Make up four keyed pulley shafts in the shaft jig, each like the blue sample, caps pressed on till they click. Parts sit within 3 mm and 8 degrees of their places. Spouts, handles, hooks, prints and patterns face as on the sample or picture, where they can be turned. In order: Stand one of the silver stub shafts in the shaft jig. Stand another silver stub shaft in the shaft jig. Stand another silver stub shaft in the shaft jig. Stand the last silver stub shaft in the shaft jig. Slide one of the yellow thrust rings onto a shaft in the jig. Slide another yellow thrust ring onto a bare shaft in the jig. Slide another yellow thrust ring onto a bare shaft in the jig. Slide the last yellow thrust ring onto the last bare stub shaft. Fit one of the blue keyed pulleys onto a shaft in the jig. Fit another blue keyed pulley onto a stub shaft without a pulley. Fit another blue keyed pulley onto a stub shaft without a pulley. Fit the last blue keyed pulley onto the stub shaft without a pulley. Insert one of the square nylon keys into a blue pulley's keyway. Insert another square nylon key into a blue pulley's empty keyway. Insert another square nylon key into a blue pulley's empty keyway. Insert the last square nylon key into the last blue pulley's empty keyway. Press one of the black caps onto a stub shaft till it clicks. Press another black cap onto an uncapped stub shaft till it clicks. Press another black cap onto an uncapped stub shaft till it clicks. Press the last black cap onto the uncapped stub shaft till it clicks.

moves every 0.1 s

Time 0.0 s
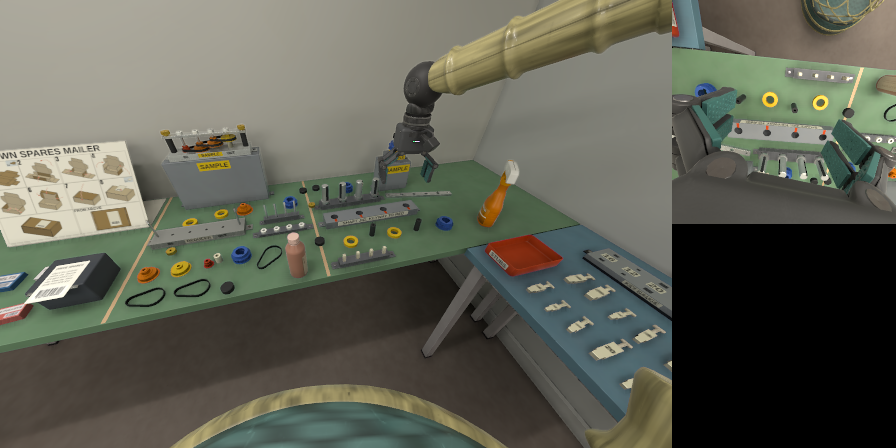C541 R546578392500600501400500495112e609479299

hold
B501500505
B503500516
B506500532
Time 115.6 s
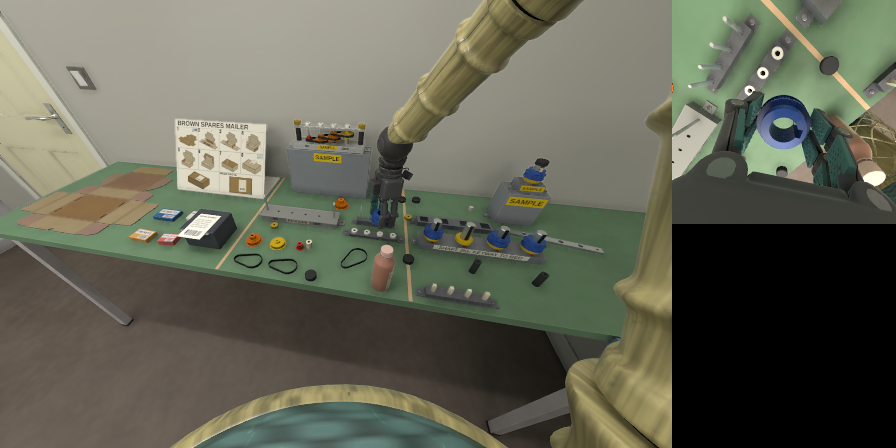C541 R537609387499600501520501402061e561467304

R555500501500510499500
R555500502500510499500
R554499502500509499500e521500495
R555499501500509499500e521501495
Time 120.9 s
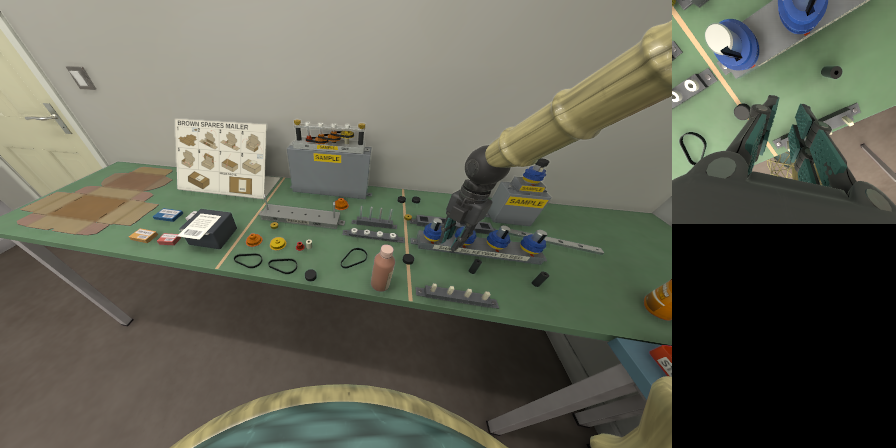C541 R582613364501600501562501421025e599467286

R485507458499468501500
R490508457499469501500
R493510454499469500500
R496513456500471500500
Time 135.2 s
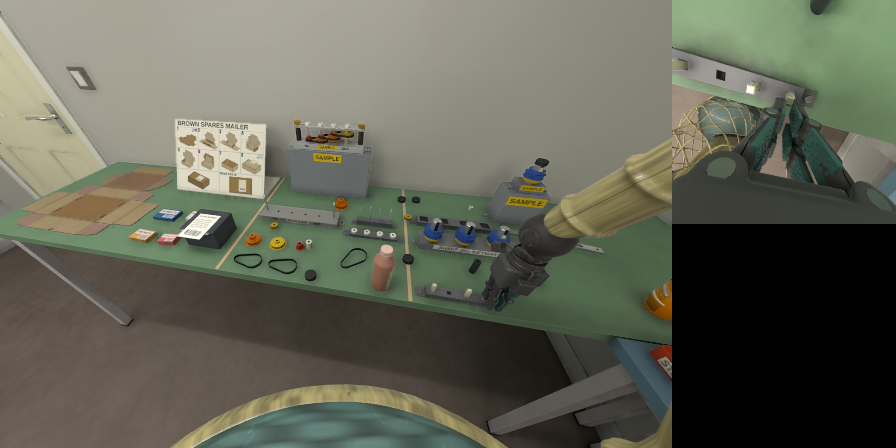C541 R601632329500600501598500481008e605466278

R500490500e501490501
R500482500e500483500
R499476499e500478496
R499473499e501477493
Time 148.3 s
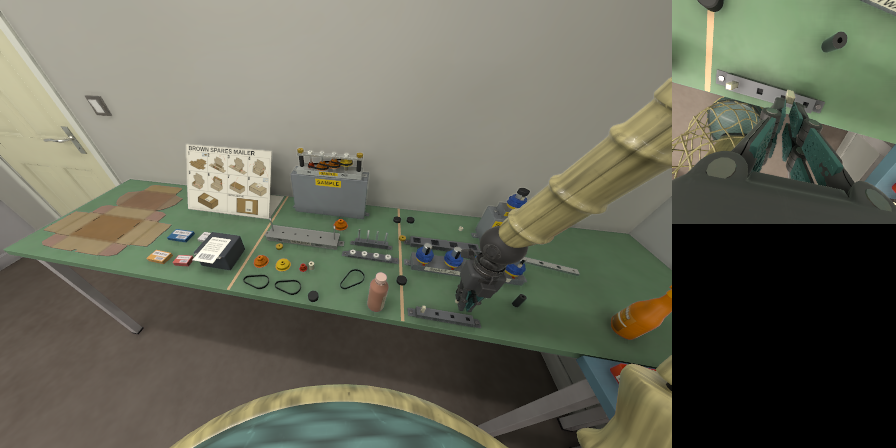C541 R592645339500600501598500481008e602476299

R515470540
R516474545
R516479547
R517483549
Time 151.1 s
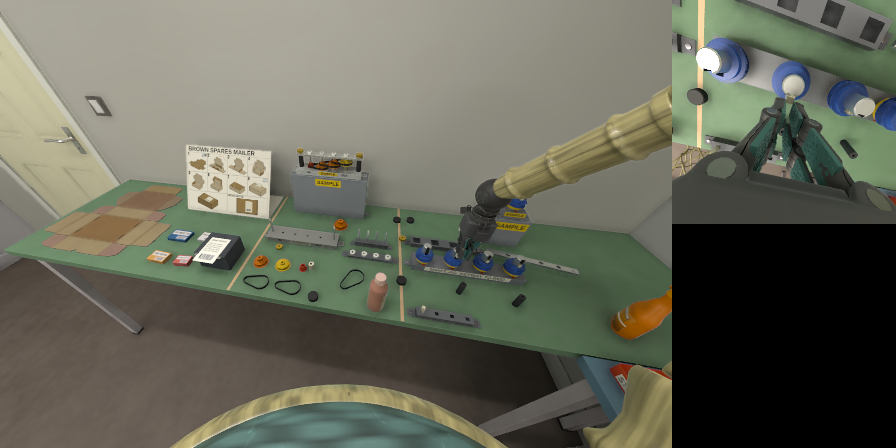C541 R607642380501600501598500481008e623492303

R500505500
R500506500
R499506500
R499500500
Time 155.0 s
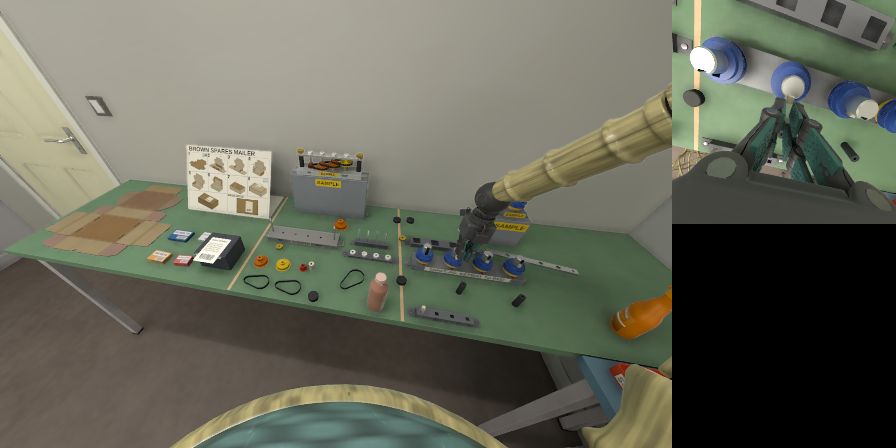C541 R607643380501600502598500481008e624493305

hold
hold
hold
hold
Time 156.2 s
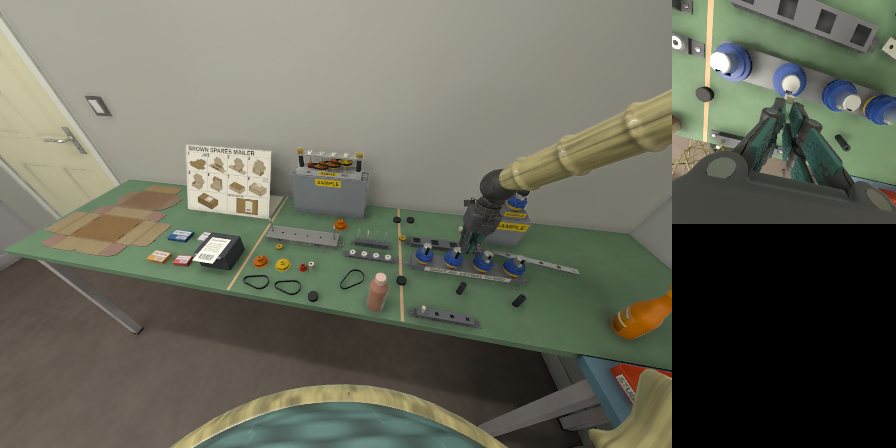C541 R607634380500600501598500481008e624489299

R499498499503500500500
R499497498507500499500
R499498497510500498500
R499501496510500498500
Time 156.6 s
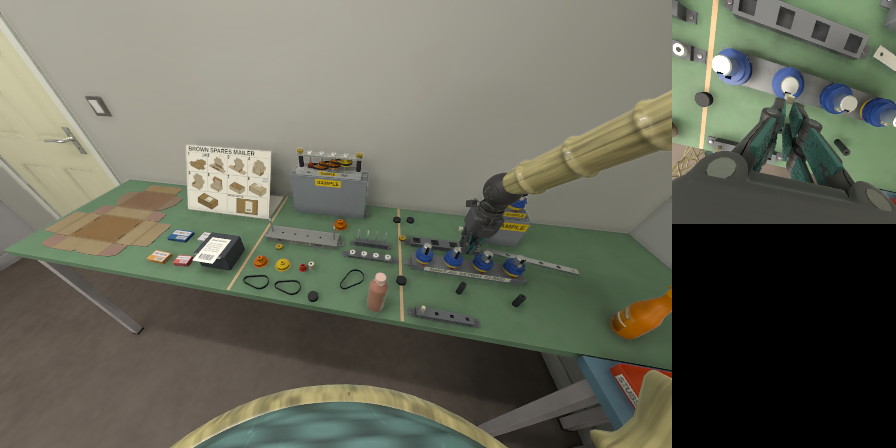C541 R607634379502599512598500481008e622486297

R499503497508500498500
R499504498505500499500
R500503499
R500501499501500500500
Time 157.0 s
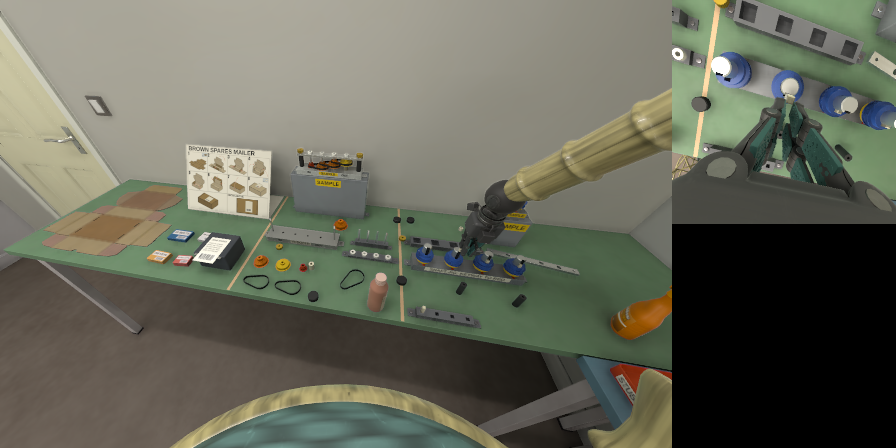C541 R607635379503598518598500481008e618483297

hold
hold
hold
R499502500
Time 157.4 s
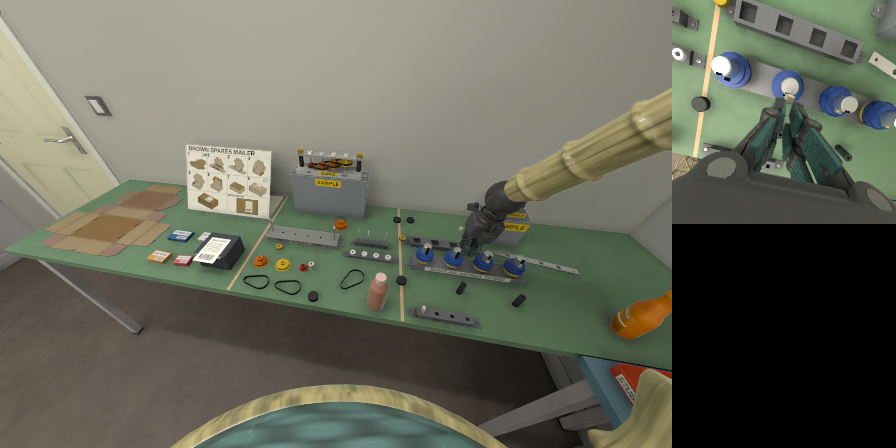C541 R607635378503598519598500481008e617483297

R500504500
R500505501
R499505501
R499505500
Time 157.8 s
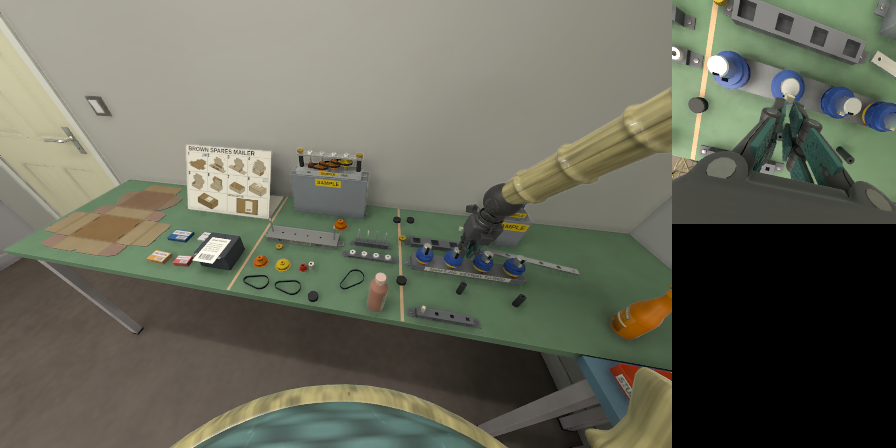C541 R607637379503598519598500481008e617484298

R499505499
R500505499
R500505501
R500505502
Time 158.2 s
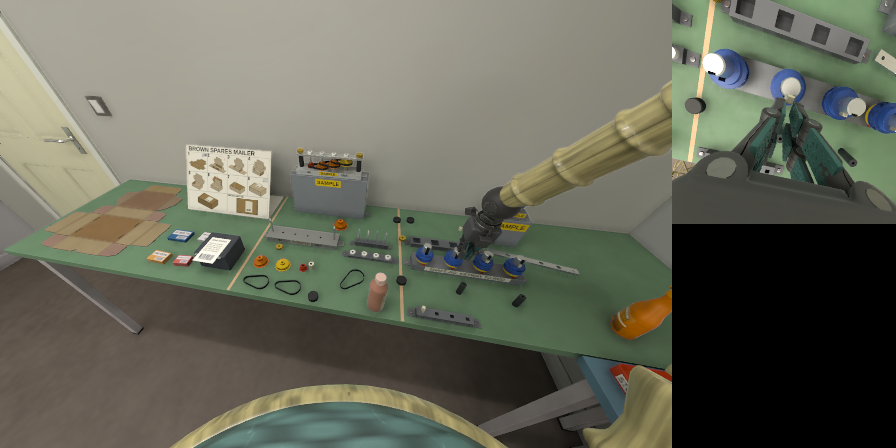C541 R607640379503598518598500481008e616485301

R500505501
R499505501
R499506500
R500506500
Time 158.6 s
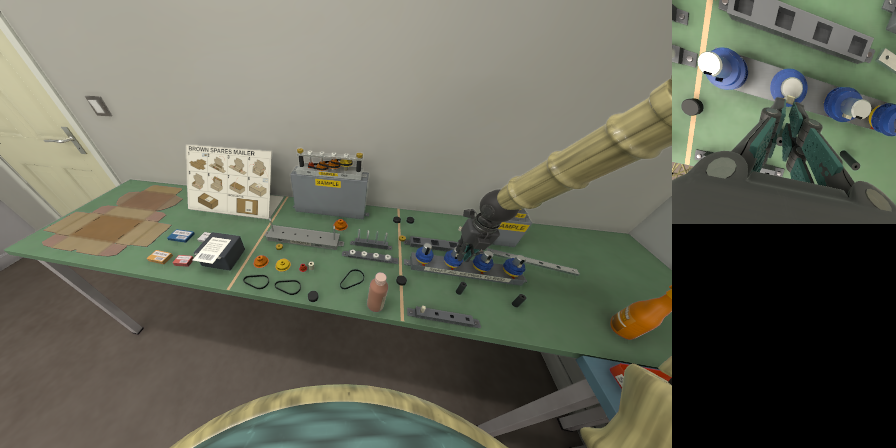C541 R607643379503598518598500481008e616486303

R500506500
R500505500
R500505500
R499505500
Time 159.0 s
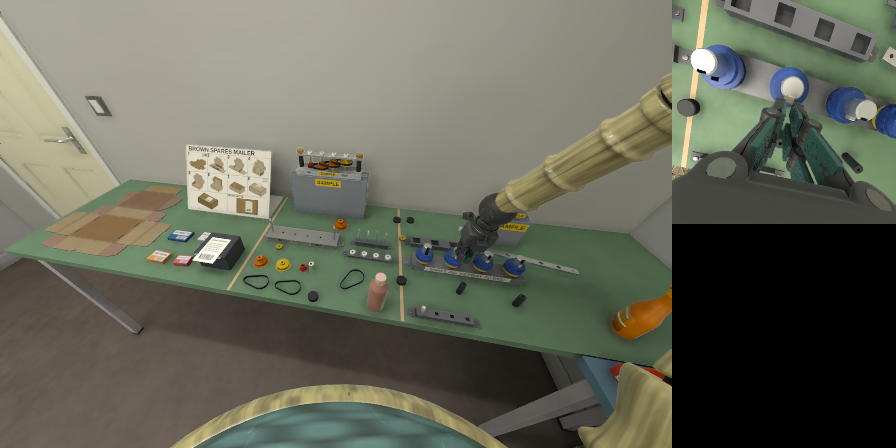C541 R607645379503598518598500481008e615487305

R499506500
R500506500
R500506500
R500505500
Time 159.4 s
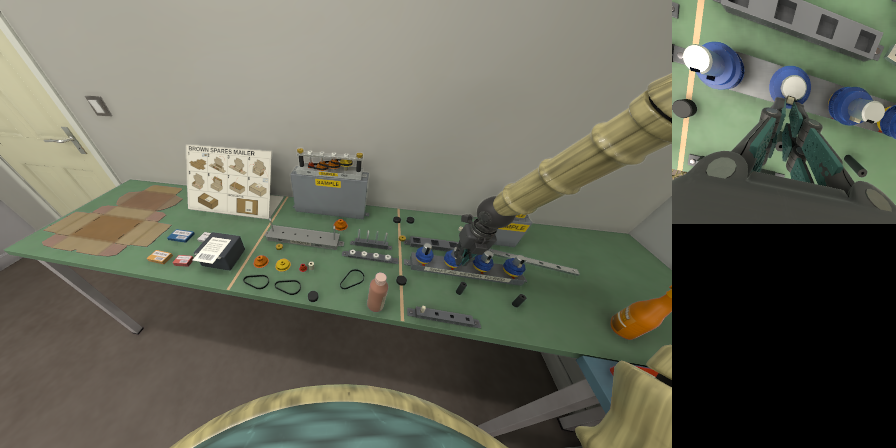C541 R607647379503598518598500481008e614488307

R500505501
R500505501
R499506500
R499506500
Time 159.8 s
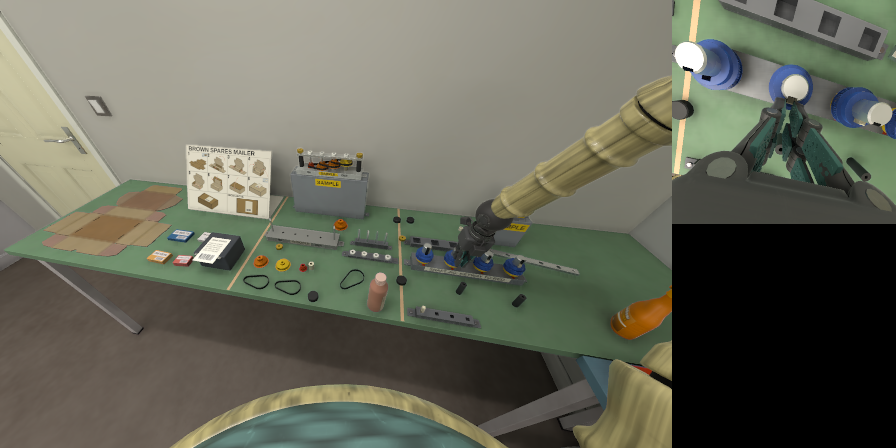C541 R607650379503598519598500481008e613489309

R500506500
R500504500
hold
hold
R500502501
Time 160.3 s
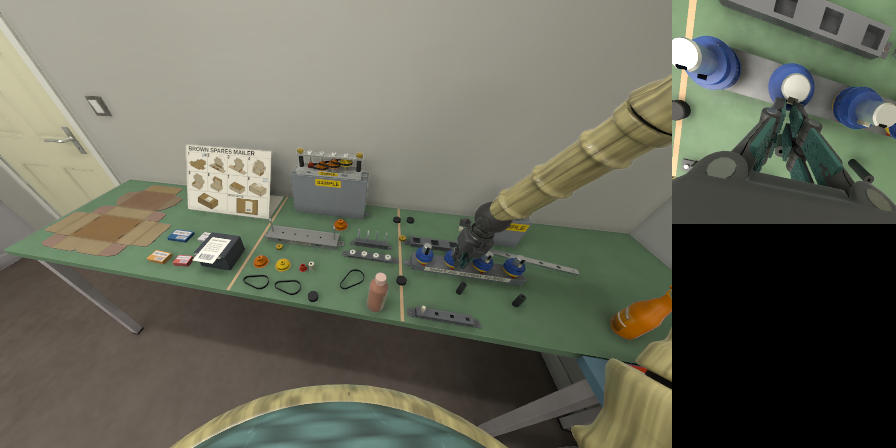C541 R607652379503598519598500481008e613490311

R500503501500500500517
hold
hold
R499500499
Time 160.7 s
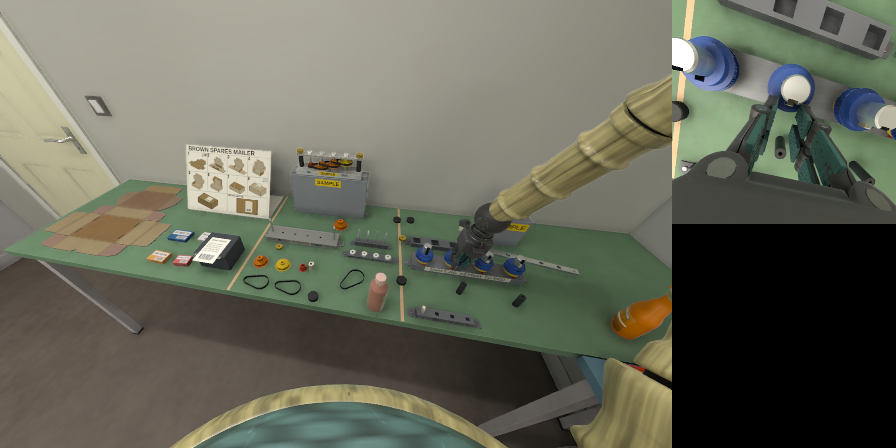C541 R607653379503598518598500481025e612491311

R499498499
R499489499
R499481499
R494480494499500500500
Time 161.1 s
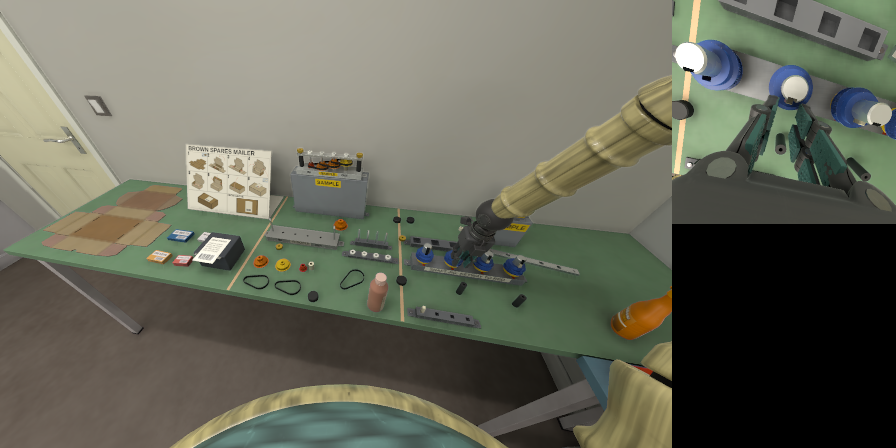C541 R607650379503598519598500481025e614488307

R487485486498500500500
R477491477497500500500
R469497468496500501500
R465501463496500501500
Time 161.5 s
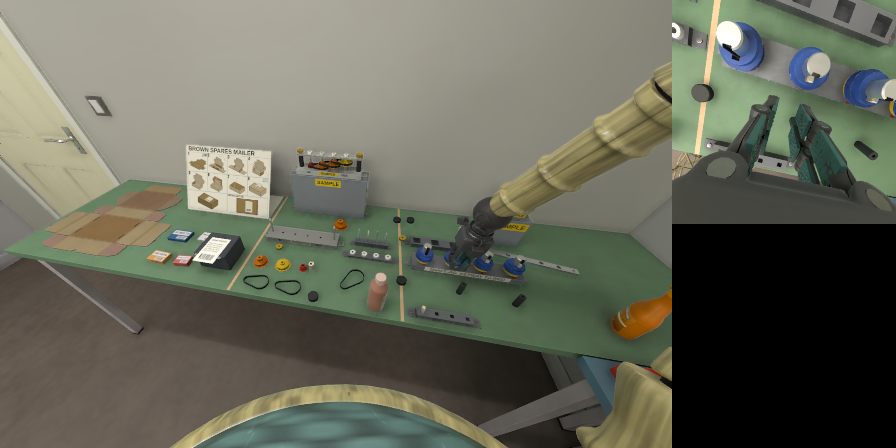C541 R598644370503599515598500481025e608482304

R463505461495500501500
R463506461495500501500e464489509
R463507461495500501500e464491510
R463509461495500501500
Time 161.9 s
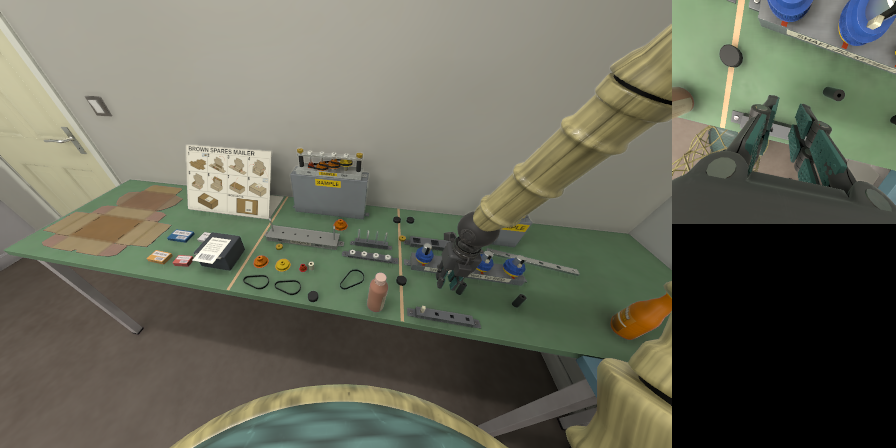C541 R582647353502600508598500481025e592477308

R464511462495500501500
R469514467496500501500
R474517473496500501500
R483517483
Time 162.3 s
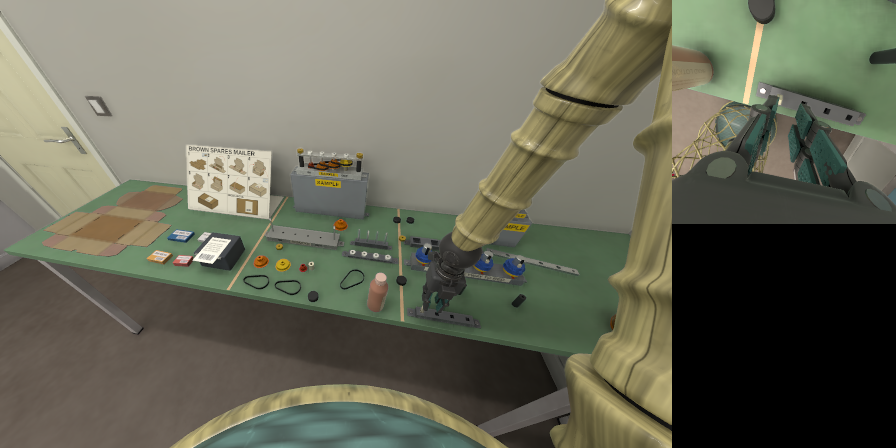C541 R570652340501600503598499481025e574478316

R493514491
R498508497
hold
R500500500
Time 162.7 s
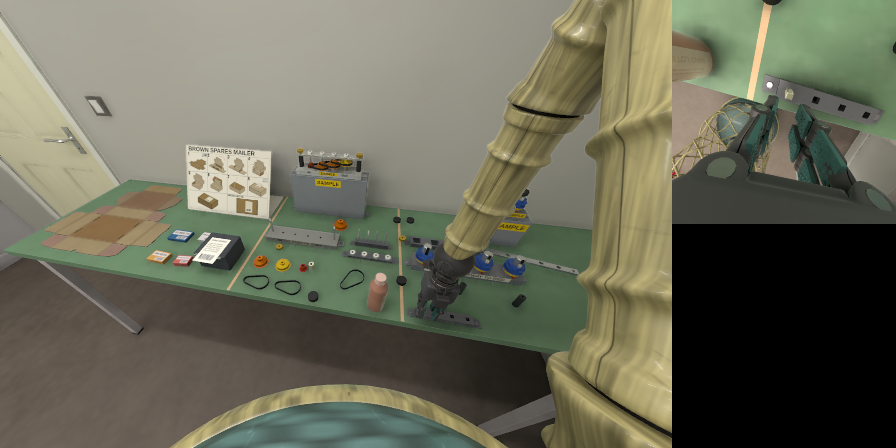C541 R566657336501600501598500481025e568480320

hold
R500501500
R500506500
R499511500
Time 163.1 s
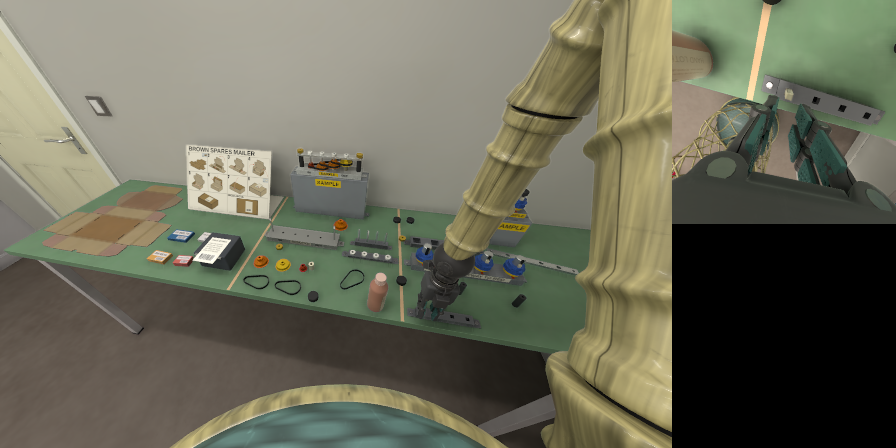C541 R566658336500600501598500481025e567481322

R499512500
R499510500
R500506500
R500503500
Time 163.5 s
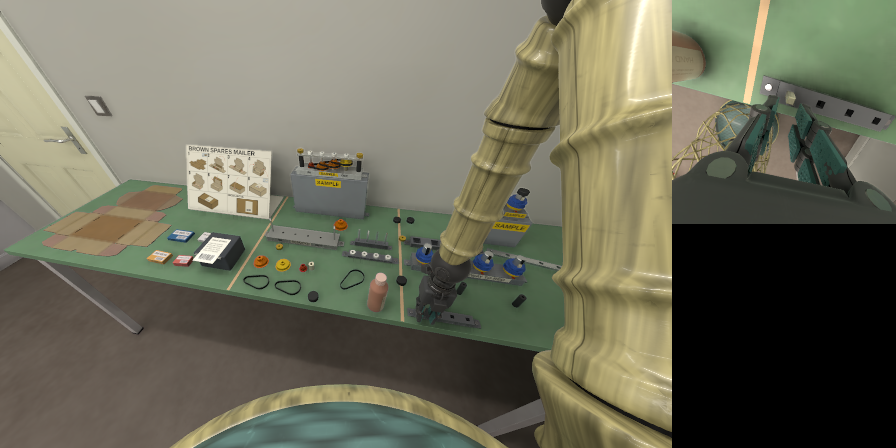C541 R566663336500600501598500481025e563485326

hold
hold
R499500499499500500481
hold
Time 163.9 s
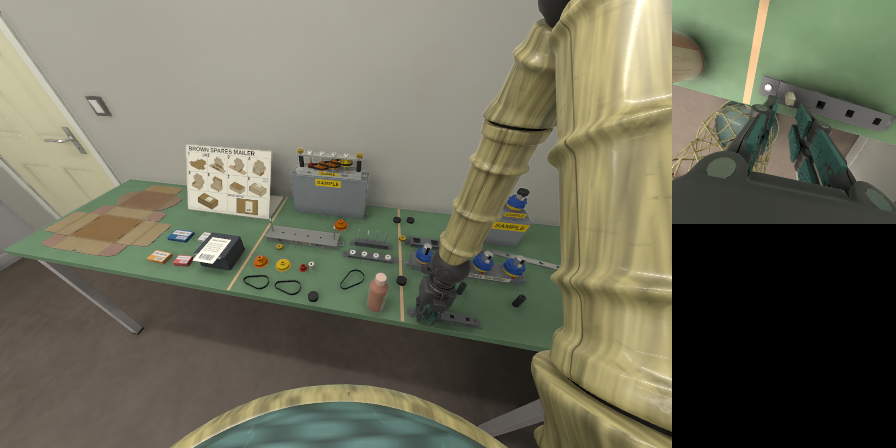C541 R566663336500600501598500481025e564486327

R500500500
hold
R500498500
R500489500
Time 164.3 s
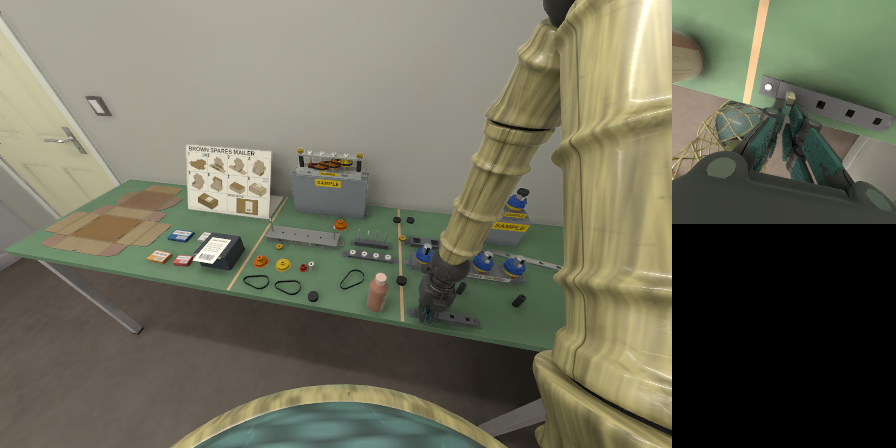C541 R566663336500600500598500481008e564485326

R500479501
R502473505
R504471512
R507469525e550486465
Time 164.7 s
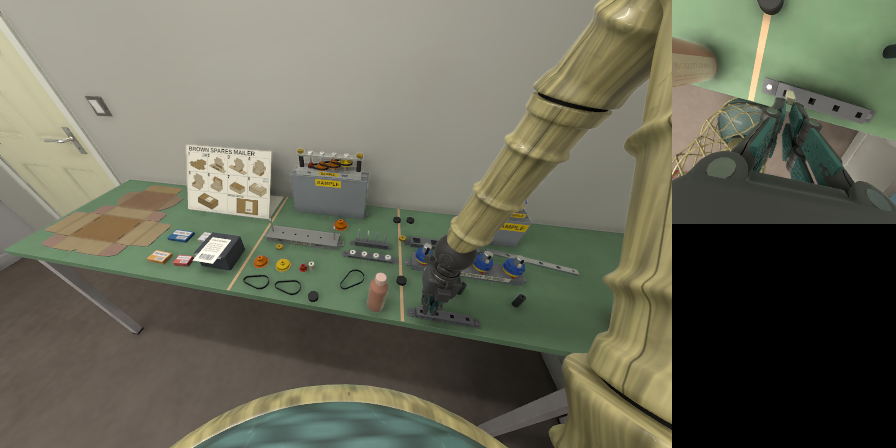C541 R567652339500600501598500481008e578477315

R510469534
R512471540
R513475543
R513480547
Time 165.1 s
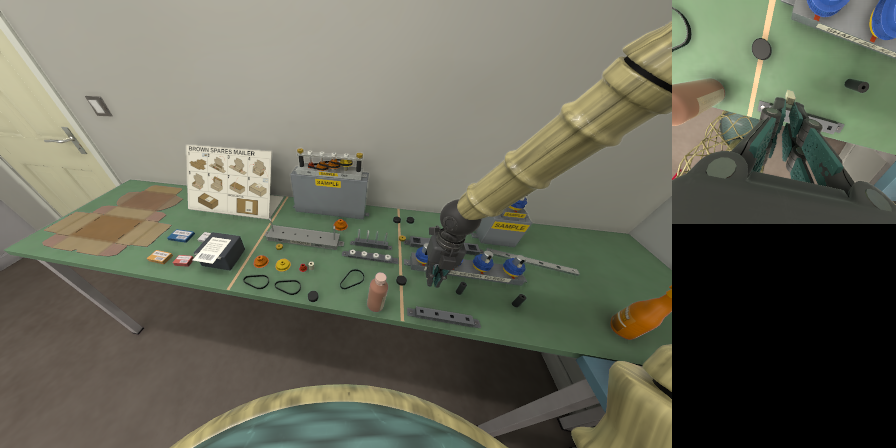C541 R572639355500600500598500481008e599476303

R513484548501500500500
R513487548
R514489545
R512492539
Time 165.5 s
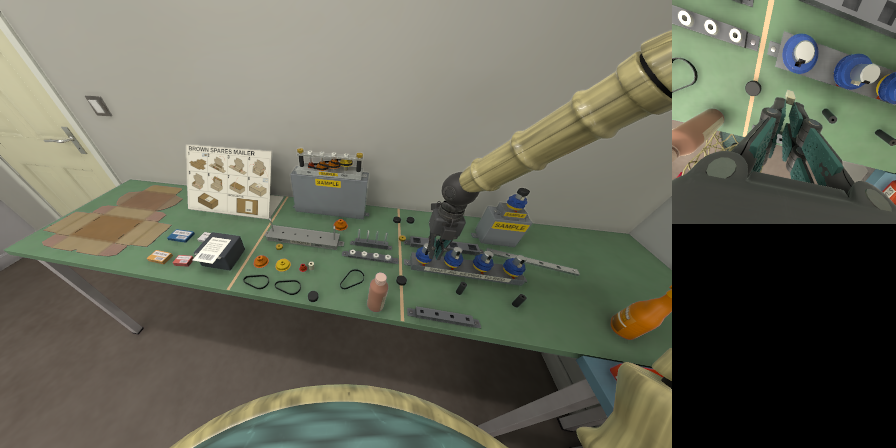C541 R578633374500600501598500481008e609483305

R508496529
R504503517e499507510
R501509505e496505509
R500507500e497502505
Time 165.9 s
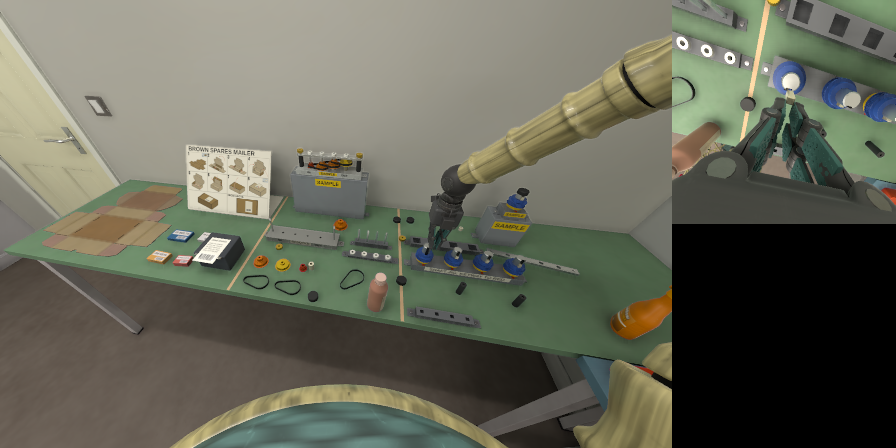C541 R581634384500600501598500481008e610487309

Re498500502
hold
hold
R499500500
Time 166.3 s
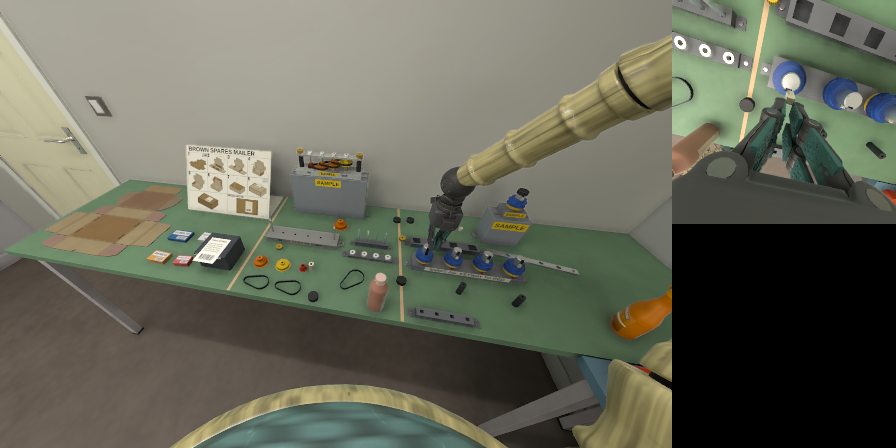C541 R581635384500600501598500481008e609487309

R499501500
R498503500
R499505500
R499506500
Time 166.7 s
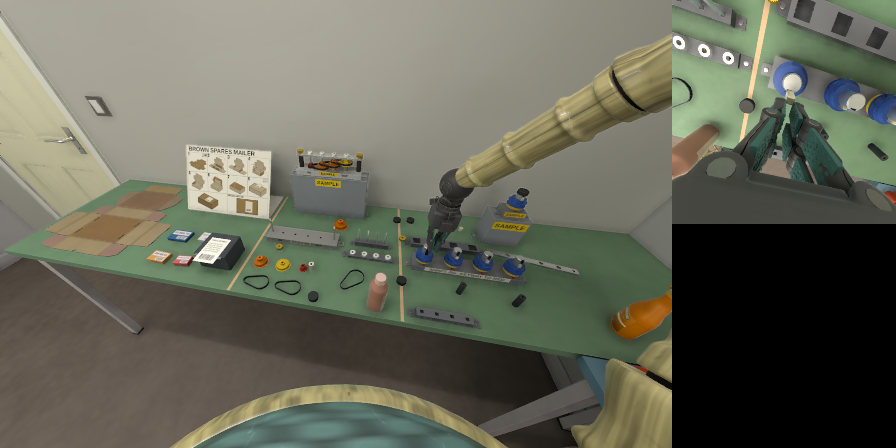C541 R581636384500600501598500481008e609487310

R500505499
R500505499
R500505500
R499505501
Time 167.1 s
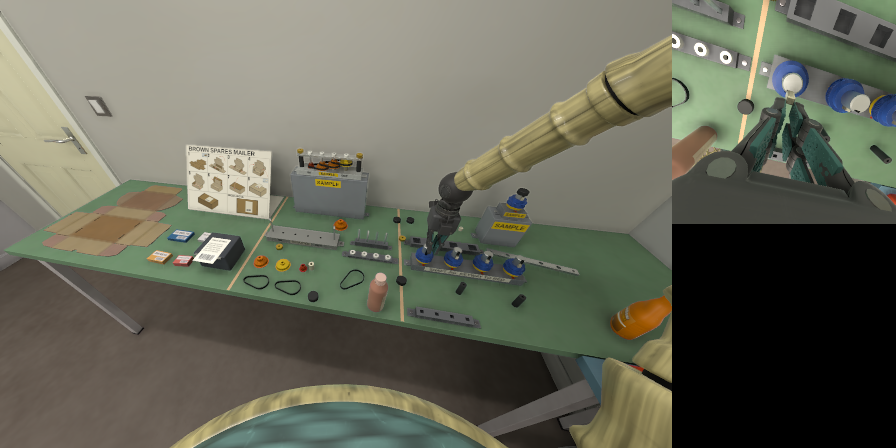C541 R581638384500600501598500481008e608488312

R499505501
R500505501
R500505500
R500505500
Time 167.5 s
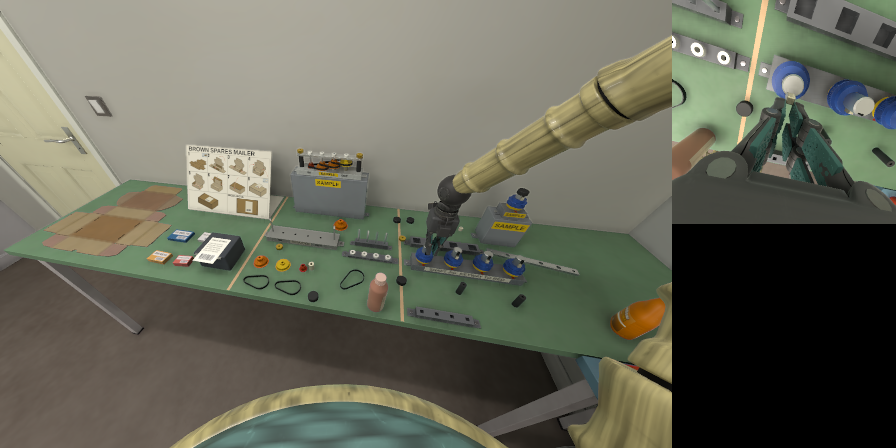C541 R581641384500600501598500481008e608490314

R500506500
R499506500
R499505500
R500505500
